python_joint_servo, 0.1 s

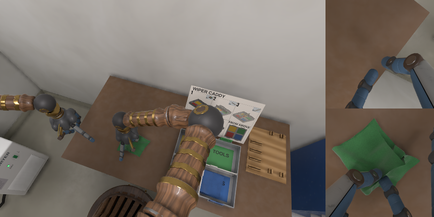R joints 15 77 -126 100 68 -58 8, 514 27 80, 0 1 -100, 5 100 1, 0, tips 0 -7 179, 124 0 174, 0 11 180, -124 0 174. L joints 74 79 -124 126 59 -70 47, 456 334 168, 0 0 -100, -97 24 0, 16, tips 0 18 179, 146 0 158, 0 -18 179, -146 0 157. Torso joints 590. Base. Camera 257 -259 1090, 45 15 -88, 31 -95 0
right.servo_j([0.267, 1.345, -2.199, 1.749, 1.180, -1.012, 0.145])
right.gripper.move(0.000)
right.move_thumb(0.000, -0.007, 0.179)
right.move_index(0.124, 0.000, 0.174)
right.move_middle(0.000, 0.011, 0.180)
right.move_ring(-0.124, 0.000, 0.174)
left.servo_j([1.283, 1.385, -2.169, 2.201, 1.035, -1.228, 0.826])
left.gripper.move(0.016)
left.move_thumb(0.000, 0.018, 0.179)
left.move_index(0.146, 0.000, 0.158)
left.move_middle(0.000, -0.018, 0.179)
left.move_ring(-0.146, 0.000, 0.157)
torso.move(0.590)
base.move(0.000, 0.000, 0.000)

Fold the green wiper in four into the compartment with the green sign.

right.servo_j([0.279, 1.371, -2.177, 1.786, 1.198, -1.037, 0.149])
right.move_thumb(0.000, 0.023, 0.156)
right.move_index(0.129, 0.000, 0.170)
right.move_middle(0.000, -0.033, 0.143)
right.move_ring(-0.130, 0.000, 0.170)
left.move_ring(-0.145, 0.000, 0.158)
